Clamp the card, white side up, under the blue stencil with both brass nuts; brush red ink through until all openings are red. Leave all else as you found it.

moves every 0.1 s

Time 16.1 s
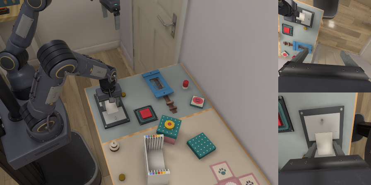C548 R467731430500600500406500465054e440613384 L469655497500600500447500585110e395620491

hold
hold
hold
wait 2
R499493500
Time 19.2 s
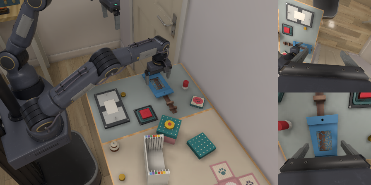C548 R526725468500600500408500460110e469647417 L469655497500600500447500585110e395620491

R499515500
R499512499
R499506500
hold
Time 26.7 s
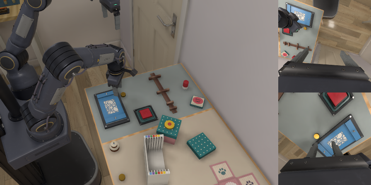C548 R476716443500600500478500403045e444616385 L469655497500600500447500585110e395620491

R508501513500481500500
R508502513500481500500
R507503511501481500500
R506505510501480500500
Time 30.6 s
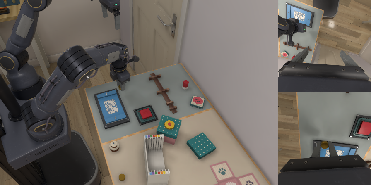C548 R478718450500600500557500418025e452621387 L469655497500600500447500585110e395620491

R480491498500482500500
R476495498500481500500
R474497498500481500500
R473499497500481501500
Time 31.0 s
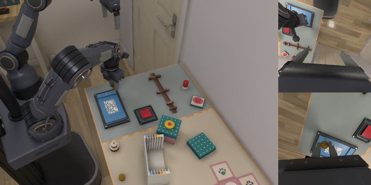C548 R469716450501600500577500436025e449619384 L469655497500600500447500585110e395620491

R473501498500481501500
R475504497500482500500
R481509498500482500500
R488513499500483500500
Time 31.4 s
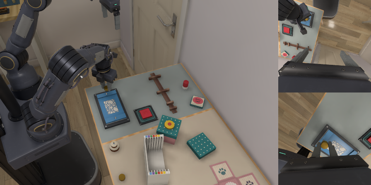C548 R461719449500600500591500458025e448618383 L469655497500600500447500585110e395620491

R494516500500488500500
R497514500
R498508500500499500500
hold
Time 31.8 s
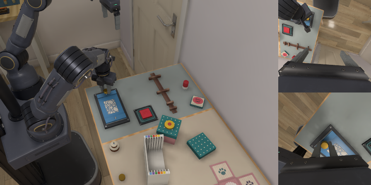C548 R460724449500600500594500465025e451620385 L469655497500600500447500585110e395620491

R499499500
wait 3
R499501500
R499503500
R499505500
R500505500
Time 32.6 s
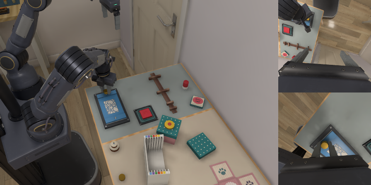C548 R460725449500600500594500465025e451620386 L469655497500600500447500585110e395620491

R499505500
R499505499500504500500
R499503499500522500500
R499501500500541500500
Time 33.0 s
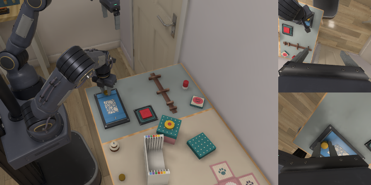C548 R460727449500600500589500455025e452620387 L469655497500600500447500585110e395620491

R499501500500553500500
R499501500500556500500
R499501500500555500500
R499501499500555500500
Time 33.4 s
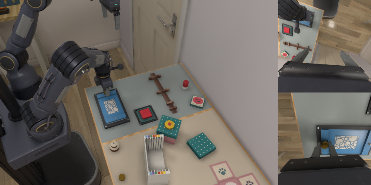C548 R460727449500600500535500406025e448618390 L469655497500600500447500585110e395620491

R499501500500556500500
R499501500500556500500
R499501500500557500500
R499501500500555500500
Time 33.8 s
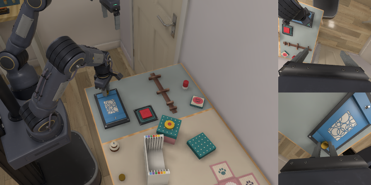C548 R460727449500600500459500409025e444616392 L469655497500600500447500585110e395620491

R499501500500556500500
R499500500500555500500
R499500500500557500500
R499500500500556500500
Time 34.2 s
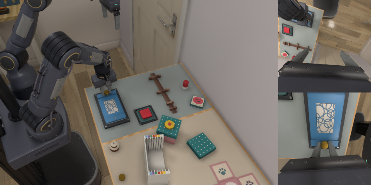C548 R460727449500600500407500464025e440614396 L469655497500600500447500585110e395620491

R499500500501556500500
R499500500501555500500
R499500500500555500500
R499500500500554500500
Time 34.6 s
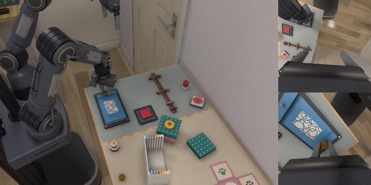C548 R460727449500600500408500540025e436612399 L469655497500600500447500584110e395620491

R499500500500555500500
R499500500500556500500
R499500500500555500500
R499500500500555500500e487498514
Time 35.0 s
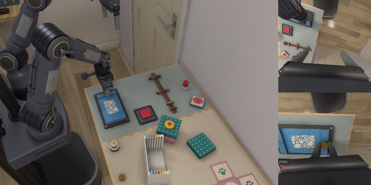C548 R460727449500600500464500593025e432611403 L469655497500600500447500585110e395620491

R499500500501554500500
R499500500501555500500
R499500500500555500500
R499500500500554500500
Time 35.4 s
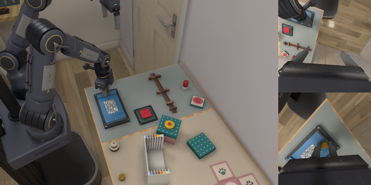C548 R460727449500600500539500592025e426610408 L469655497500600500447500585110e395620491

R499500500501555500500
R499500500501555500500
R499500500500555500500
R499500500500555500500
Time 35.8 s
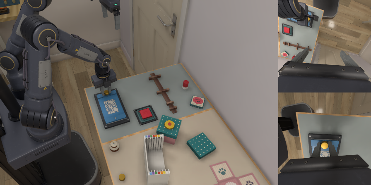C548 R460727449500600500592500538025e420610414 L469655497500600500447500585110e395620491

R499500500500555500500
R499500500500554500500
R499500500500554500500
R499500500500554500500
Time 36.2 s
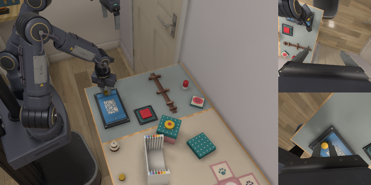C548 R460727449500600500593500462025e413611422 L469655497500600500447500585110e395620491

R499500499500555500500e472514534
R499500499500551500500e464522544
R499500500500532500500
Re489511516
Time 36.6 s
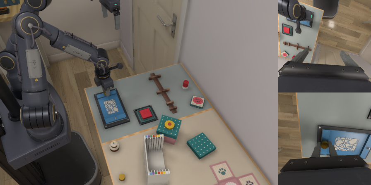C548 R460727449500600501549500413025e401618435 L469655497500600500447500585110e395620491

hold
hold
R499500500499500500511
hold
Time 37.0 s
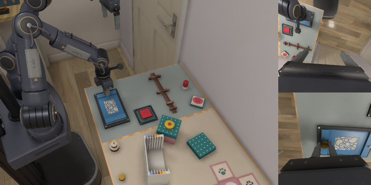C548 R460727449500600500548500412025e400619436 L469655497500600500447500585110e395620491

hold
R499500500500499500500
hold
hold
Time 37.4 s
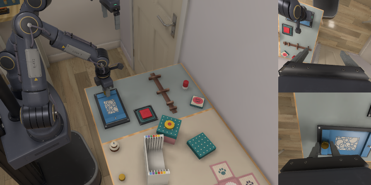C548 R460727449500600500548500412036e400619436 L469655497500600500447500584110e395620491

R499499499500496500500
R499499499500477500500e502499499
R499499499500457500500
R499500499500445500500
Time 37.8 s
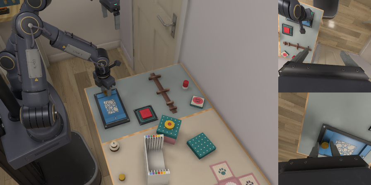C548 R460727449500600500579500438036e401618435 L469655497500600500447500585110e395620491

R499499499500443500500e523485474
R500499499500444500500
R500499500500444500500
R499499500500444500500
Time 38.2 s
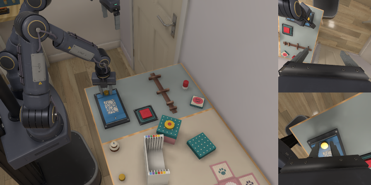C548 R460727449500600500599500513036e410612425 L469655497500600500447500585110e395620491

R499499500501443500500
R499499499501442500500
R499500499500443500500
R499499500500444500500
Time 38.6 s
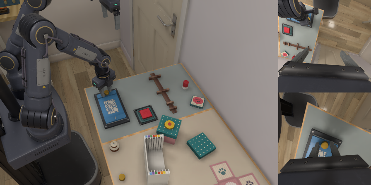C548 R460727449500600500559500581036e418610416 L469655497500600500447500585110e395620491

R500499500500443500500
R500499499500443500500
R499500499500443499500
R499500500500443500500
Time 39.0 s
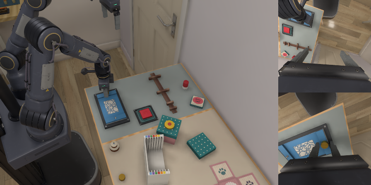C548 R460727449500600500482500598036e425610409 L469655497500600500447500585110e395620491

R499499500500443500500
R499499500500444500500
R499499499500444500500
R499500499500443500500
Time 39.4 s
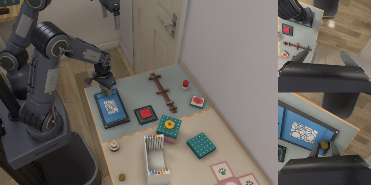C548 R460727449500600500416500555036e431611404 L469655497500600500447500585110e395620491

R499499500500444500500
R499499500500444500500
R499499500500442500500
R499500499500443500500
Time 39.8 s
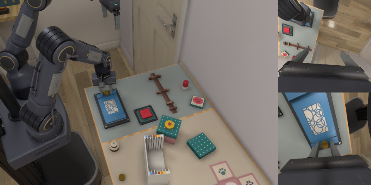C548 R460727449500600500402500479036e436612399 L469655497500600500447500585110e395620491

R499500499500443499500
R499500499500442499500e508504494
R499499500500443500500
R499499500500442500500
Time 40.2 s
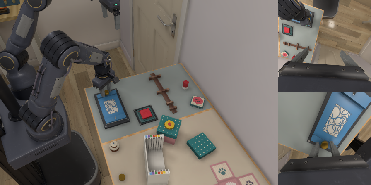C548 R460727449500600500448500415036e440614396 L469655497500600500447500584110e395620491

R499499500500443500500
R499500500500442500500
R499500500500444500500
R499499500500443500500
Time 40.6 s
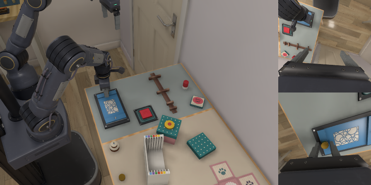C548 R460727449500600500526500403036e444616393 L469655497500600500447500585110e395620491

R499499499500447500500
R499499500500466500500
R499500500500487500500
hold
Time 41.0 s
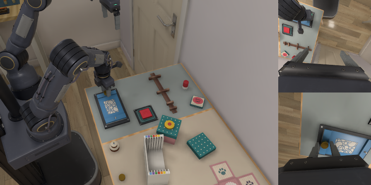C548 R460727449500600500562500422036e447617390 L469655497500600500447500585110e395620491

R499500500500500500464
hold
hold
hold
hold
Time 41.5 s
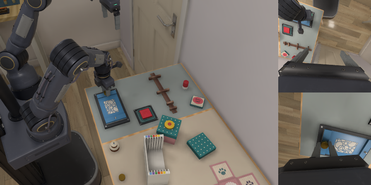C548 R460727449500600500562500422025e447617391 L469655497500600500447500585110e395620491

hold
R499499500500504500500
R499499500500522500500
R499499500500543500500
R499499500500554500500
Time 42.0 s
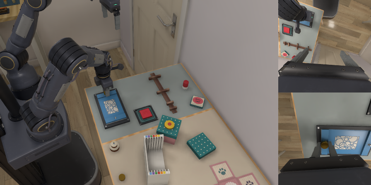C548 R460727449500600500536500407025e446617392 L469655497500600500447500585110e395620491

R499499500500556500500
R499499500500557500500
R499499500500557499500e487494510
R499499500500558499500
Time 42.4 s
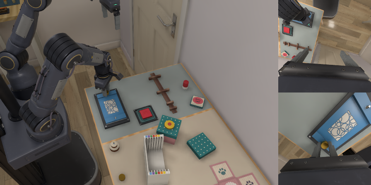C548 R460727449500600500458500409025e442614395 L469655497500600500447500584110e395620491

R499499500500557500500
R499499500501557500500
R499499500500557500500
R499499500500558500500
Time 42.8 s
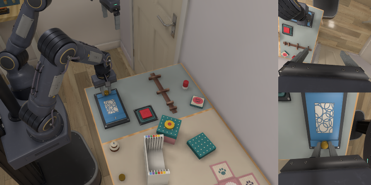C548 R460727449500600500405500467025e437613398 L469655497500600500447500585110e395621491

R499499500500557500500
R499499500500557500500
R499499500500556500500
R499499500500557500500e486497514
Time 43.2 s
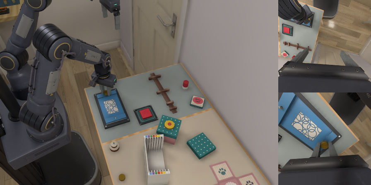C548 R460727449500600500411500545025e433611402 L469655497500600500447500585110e395621491

R499499500500557500500
R499499500500558500500
R499499500500557500500
R499499500500558500500
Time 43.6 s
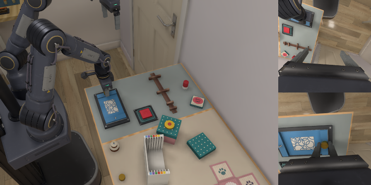C548 R460727449500600500472500596025e427610408 L469655497500600500447500585110e395621491

R499499500500556500500
R499499500500557500500
R499499500500557500500
R499499500500556500500
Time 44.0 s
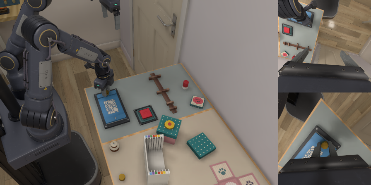C548 R460727449500600500549500587025e421610414 L469655497500600500447500585110e395620491

R499499500500553500500
R499499500500535500500
R499499500500514500500
hold
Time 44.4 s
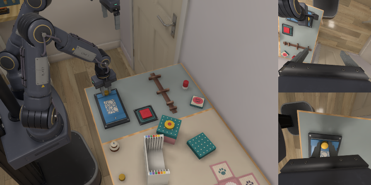C548 R460727449500600500586500552025e416611418 L469655497500600500447500585110e395620491

hold
R499499500500522500500
R499499500500544500500e483505519
R499499500500556500500
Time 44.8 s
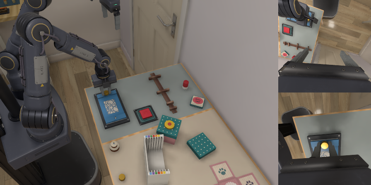C548 R460727449500600500597500525025e413611421 L469655497500600500447500585110e395620491

R499499500500557500500
R499499500500556500500
R499499500500556500500
R499499500500557500500
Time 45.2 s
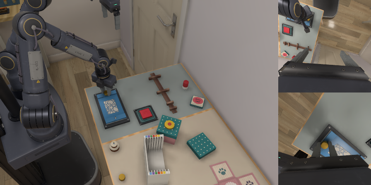C548 R460727449500600500585500447025e405615431 L469655497500600500447500585110e395620491

R499499500500554500500e480517527
R499499500500534500500
R499499500500514500500
hold
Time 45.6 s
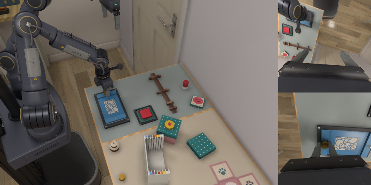C548 R460727449500600500548500412025e399620438 L469655497500600500447500585110e395620491

hold
R499499500500499500511
hold
hold
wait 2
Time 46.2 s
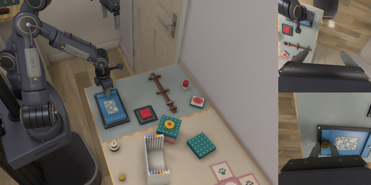C548 R460727449500600500548500412036e399620438 L469655497500600500447500584110e395620491

hold
R499500498500496500500
R499500499500478500500
R499499499500457500500
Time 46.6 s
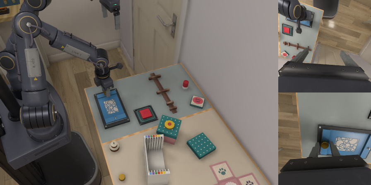C548 R460727449500600500558500419036e400619436 L469655497500600500447500584110e395620491

R500499499500446500500
R500499499500443500500
R499500500500442500500
R499499500500443500500
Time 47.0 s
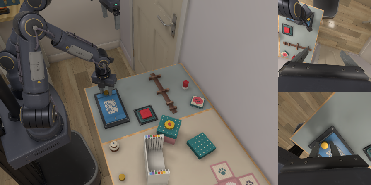C548 R460727449500600500599500484036e408613427 L469655497500600500447500585110e395620491

R499499499500443500500
R499499499500444500500
R499499500500444500500
R499499500500444500500
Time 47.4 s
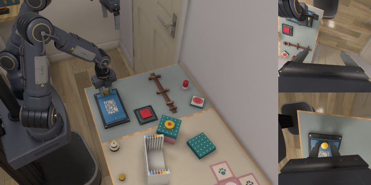C548 R460727449500600500580500560036e416611419 L469655497500600500447500585110e395620491

R500499500500444500500
R499500499500443500500
R499500499500443500500
R499499499500444500500
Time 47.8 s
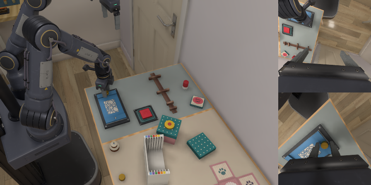C548 R460727449500600500513500599036e423610411 L469655497500600500447500585110e395620491

R499499500500443500500
R499499500500443500500
R499500500500444500500
R500499499500443500500e512503490
